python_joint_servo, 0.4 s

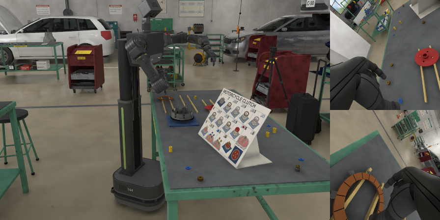R joints 38 3 -107 116 20 -62 -2, 125 174 911, 25 12 -96, -44 90 0, 39, tips 13 4 105, 13 74 106, 5 37 62, -8 34 56, -18 33 50. L joints 104 85 -104 125 80 -54 18, 452 302 1138, 0 0 -100, -91 42 0, 34, tips 13 -8 105, 13 -71 105, 5 -37 62, -8 -34 56, -18 -33 50. Torso joints 851. Base. Camera 1082 -1905 1504, -40 86 -31, 91 42 0
right.servo_j([0.655, 0.050, -1.867, 2.032, 0.346, -1.085, -0.029])
right.gripper.move(0.039)
right.move_thumb(0.013, 0.004, 0.105)
right.move_index(0.013, 0.074, 0.106)
right.move_middle(0.005, 0.037, 0.062)
right.move_ring(-0.008, 0.034, 0.056)
right.move_little(-0.018, 0.033, 0.050)
left.servo_j([1.822, 1.490, -1.815, 2.178, 1.402, -0.940, 0.315])
left.gripper.move(0.034)
left.move_thumb(0.013, -0.008, 0.105)
left.move_index(0.013, -0.071, 0.105)
left.move_middle(0.005, -0.037, 0.062)
left.move_ring(-0.008, -0.034, 0.056)
left.move_little(-0.018, -0.033, 0.050)
torso.move(0.851)
base.move(0.000, 0.000, 0.000)

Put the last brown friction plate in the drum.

right.servo_j([0.644, 0.065, -1.868, 2.033, 0.323, -1.085, -0.017])
right.move_index(0.012, 0.075, 0.105)
left.move_ring(-0.008, -0.034, 0.055)
